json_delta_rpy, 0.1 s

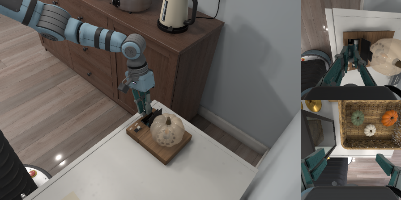R 553 -211 276, 0 0 -100, 0 -100 0, 120. L 433 537 72, 25 0 -97, 97 0 25, 13. Camera 803 109 699, -44 54 -72, 74 67 5

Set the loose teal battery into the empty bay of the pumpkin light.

{"left": {"grip": 0.06}}
